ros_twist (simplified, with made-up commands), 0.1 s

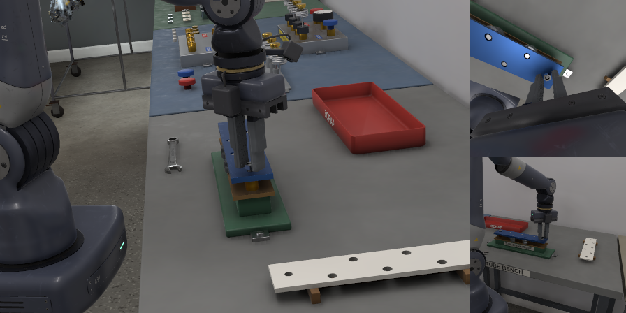R 433 -47 90, 0 0 -100, 86 -51 0, 19. Base. Camera 620 -1034 454, -19 92 -34, 98 17 -9

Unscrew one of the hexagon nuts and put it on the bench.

twist: {linear: {x: 0.001, y: 0.004, z: 0.000}, angular: {x: -0.02, y: 0.01, z: -0.45}}
gripper: {position: 0.019}
cmd_vel: {linear: {x: 0.000, y: 0.000}, angular: {z: 0.00}}
